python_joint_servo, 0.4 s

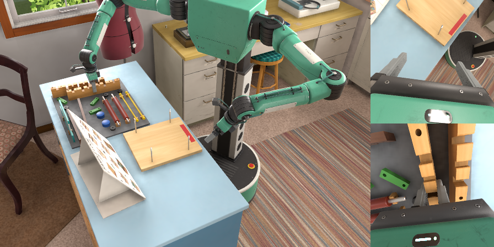R joints 83 85 -120 94 86 -53 44, 422 -614 43, 0 0 -100, -55 -84 0, 20. L joints 76 61 -83 103 108 -67 -56, 562 243 237, -2 -53 -85, -100 4 1, 110. Torso joints 781. Base. Camera 1602 760 1267, -64 -41 -65, -54 84 0
right.servo_j([1.456, 1.477, -2.097, 1.634, 1.508, -0.926, 0.759])
right.gripper.move(0.020)
left.servo_j([1.326, 1.058, -1.450, 1.803, 1.886, -1.168, -0.973])
left.gripper.move(0.110)
torso.move(0.781)
base.move(0.000, 0.000, 0.000)

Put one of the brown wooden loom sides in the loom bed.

right.servo_j([1.513, 1.529, -2.025, 1.729, 1.479, -1.061, 0.803])
right.gripper.move(0.000)
left.servo_j([1.326, 1.059, -1.450, 1.804, 1.887, -1.167, -0.974])
